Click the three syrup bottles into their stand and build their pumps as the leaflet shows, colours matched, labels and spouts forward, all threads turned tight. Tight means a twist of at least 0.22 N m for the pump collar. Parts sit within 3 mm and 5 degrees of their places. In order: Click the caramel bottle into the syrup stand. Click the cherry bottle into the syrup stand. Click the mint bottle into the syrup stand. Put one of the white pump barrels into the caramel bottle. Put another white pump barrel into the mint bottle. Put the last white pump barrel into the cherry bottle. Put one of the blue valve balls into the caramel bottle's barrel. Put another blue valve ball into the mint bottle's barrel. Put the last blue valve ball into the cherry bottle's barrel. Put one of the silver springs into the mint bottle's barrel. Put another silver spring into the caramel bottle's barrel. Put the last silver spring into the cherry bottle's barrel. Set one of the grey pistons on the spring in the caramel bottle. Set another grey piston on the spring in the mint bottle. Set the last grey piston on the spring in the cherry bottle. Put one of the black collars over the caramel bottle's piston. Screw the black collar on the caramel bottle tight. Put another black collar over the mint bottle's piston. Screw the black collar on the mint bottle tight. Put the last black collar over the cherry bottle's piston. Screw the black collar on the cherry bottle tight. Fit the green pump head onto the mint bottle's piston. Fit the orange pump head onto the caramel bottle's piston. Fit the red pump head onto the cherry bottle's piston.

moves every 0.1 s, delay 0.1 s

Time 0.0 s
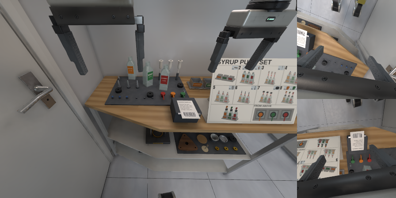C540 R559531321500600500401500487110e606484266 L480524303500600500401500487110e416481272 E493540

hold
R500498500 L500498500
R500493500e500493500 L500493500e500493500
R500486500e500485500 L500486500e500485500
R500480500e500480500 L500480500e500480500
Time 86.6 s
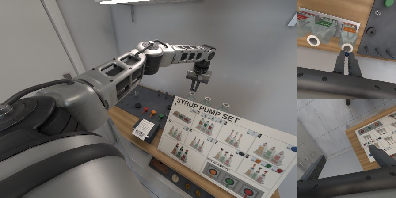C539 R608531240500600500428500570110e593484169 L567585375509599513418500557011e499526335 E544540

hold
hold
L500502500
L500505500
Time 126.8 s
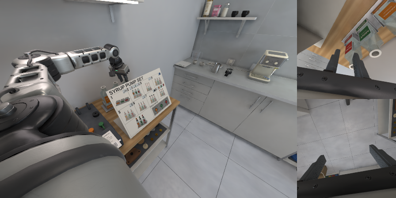C539 R608531240500600500428500570110e595485170 L458586402511595528407500537032e414532328 E544540

B495500501
B500500508
B501500518
B500500529
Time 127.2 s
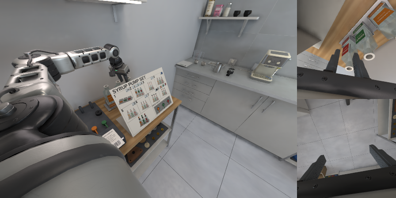C539 R608531240500600500428500570110e593485169 L458586402511596527407500537032e412532326 E544540

L498500500 B499500539
R499500501 L498500500 B499500549
B500500557
L499501500 B500500564
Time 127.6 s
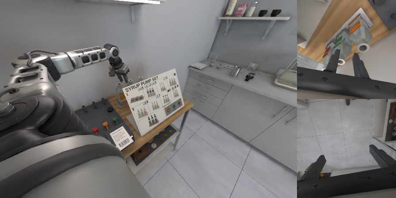C539 R608531240500600500428500570110e594484170 L458586402511596527407500537032e412532326 E544540

B500500569
L499500499 B500500573
B500500576
R500500501 B500500577
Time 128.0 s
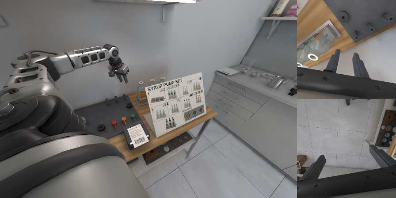C539 R608531240500600500428500570110e594484170 L457586402511596527407500537032e412532326 E544540

B500500576
B500500573
B500500569
R500500499 B500500563
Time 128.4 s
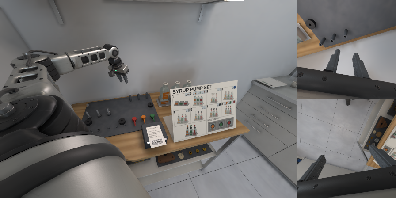C539 R608531240500600500428500570110e594484170 L457586402511596527407500537032e412532326 E544540

B500500556
B500500548
L501500500 B500500539
R501500499 B500500529
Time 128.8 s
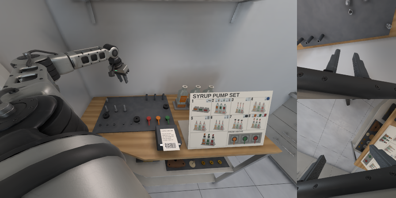C539 R608531240500600500428500570110e594484170 L457586402511596527407500537032e412532326 E544540

L501500500 B500500518
R501500499 L502500500
R500500499
hold
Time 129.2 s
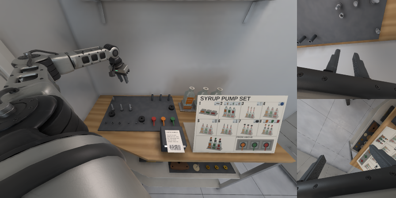C539 R608531240500600500428500570110e594485170 L458586402511596527407500537032e412532326 E544540

hold
hold
L495505502
L489512504
L480522506500499500500
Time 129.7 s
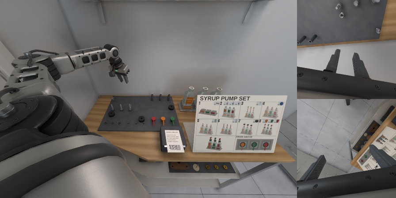C539 R608531239500600500428500570110e594485169 L457587402511596527407500537032e412532326 E544540

L473530508500498500500
L469533510500498500500
L469534511
L469535511500498500500
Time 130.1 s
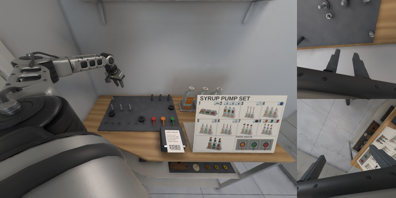C539 R608531239500600500428500570110e594485169 L444601406510596527406500534032e412533326 E544540

L468535510
L468534510501498500500
L471531509
L479522507
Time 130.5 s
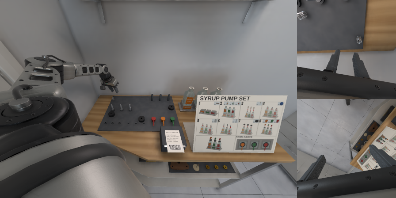C539 R608531239500600500428500570110e594485169 L430616411510596528405500532032e417536330 E544540

L488512504
L494506502500499500500
L497503501
L498502501
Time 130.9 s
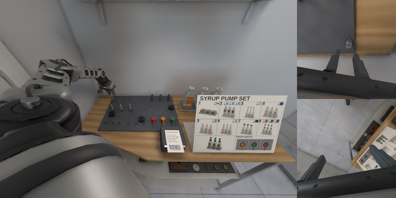C539 R608531239500600500428500570110e594485169 L425621412510595528405500531032e419538332 E544540

L500501500
hold
hold
L500504500
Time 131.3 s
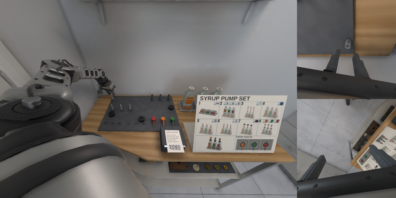C539 R608531239500600500428500570110e594485169 L425622412509595528405500531032e419538332 E544540

L500510500
L500516501
L500518501
L500515500
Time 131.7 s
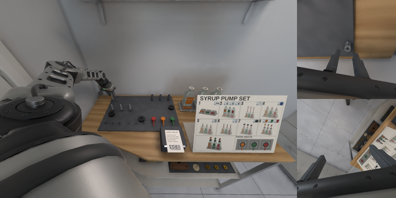C539 R608531239500600500428500570110e594485169 L425627413510596528405500531032e423542333 E544540

L500509499
L500504500
hold
hold
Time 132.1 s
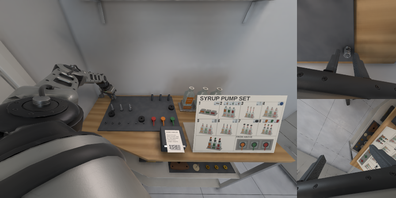C539 R608531239500600500428500570110e594485169 L425630413510595528405500531032e424543334 E544540

L500500500500500501479
hold
hold
hold
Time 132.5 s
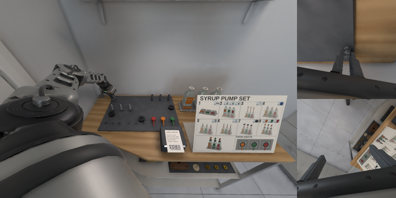C539 R608531239500600500428500570110e594485169 L425630413509596528405500531015e424543334 E544540

hold
L500500500500500500495
L500500500500500500504
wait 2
L500492500
L501482499
L506471498
L514464496
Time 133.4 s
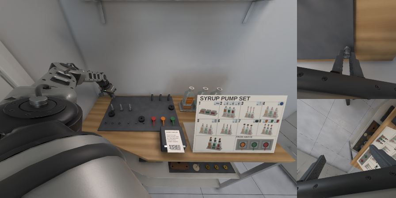C539 R608531239500600500428500570110e594485169 L426625412509596528405499531015e420539332 E544540

L522463495500501500500
L530466493
L536469491
L539471490500501499500
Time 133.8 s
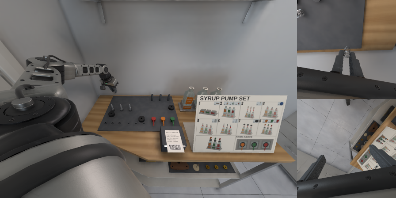C539 R608531239500600500428500570110e594485169 L437609410509595528405499532015e414534327 E544540

L540472490
L541472490499501500500
L542472490
L541472490500501500500
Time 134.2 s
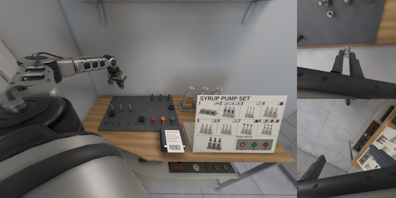C539 R608531239500600500428500570110e594485169 L452598406509595528406500533015e414533327 E544540

L539473490
Re500500500 L537475491500501500500e512493509
L527482494499501500500
L516488497
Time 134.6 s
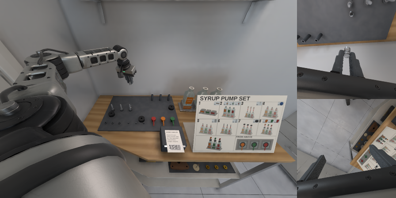C539 R608531239500600500428500570110e594485169 L472585401510595528406499534015e419531332 E544540

L507495498
L504498499
L502499499
hold
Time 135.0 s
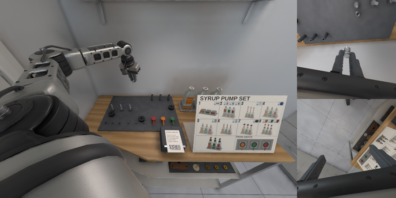C539 R608531239500600500428500570110e594485169 L475582400510596527406500534015e420530332 E544540

hold
B500500499
B500500494
B500500484
B500500473
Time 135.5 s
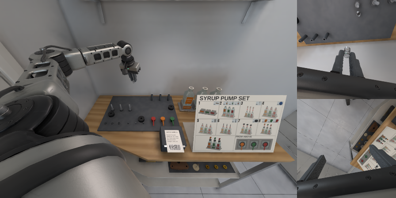C539 R608531239500600500428500570110e594485169 L475582400510596527406500534015e420530332 E544540

R501500499 L502500500 B500500462
B500500452
R500500499 B500500444
L501500500 B500500437
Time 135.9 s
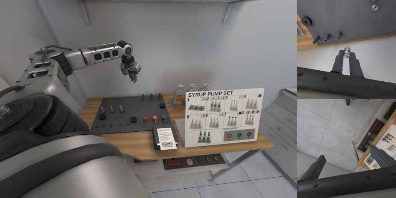C539 R608531239500600500428500570110e594485169 L475582400510596527406500534015e420530332 E544540

R500500499 L501500500501501500500 B500500431
B500500427
L500500500500500500500 B500500425
B500500424
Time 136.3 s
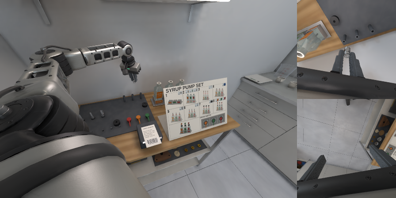C539 R608531239500600500428500570110e592485166 L475582400510595528406500535015e424530335 E544540

B500500424
B500500427
B500500432
B500500437
